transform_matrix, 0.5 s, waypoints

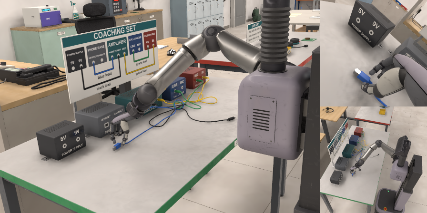R 570 37 21, -4 25 -97, 99 15 0, 12, tips 13 21 104, 13 56 105, 5 37 63, -8 34 56. Base. Camera -224 855 546, 56 -76 -34, -82 -58 -6
matrix: -0.142 0.989 -0.038 0.570 0.956 0.147 0.253 0.037 0.255 0.000 -0.967 0.021; gripper: 0.012; thumb: 0.013 0.021 0.104; index: 0.013 0.056 0.105; middle: 0.005 0.037 0.063; ring: -0.008 0.034 0.056
base: 0.000 0.000 0.000

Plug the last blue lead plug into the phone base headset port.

matrix: -0.143 0.989 -0.037 0.569 0.956 0.147 0.253 0.038 0.256 0.001 -0.967 0.014; gripper: 0.011; thumb: 0.013 0.023 0.104; index: 0.013 0.055 0.105
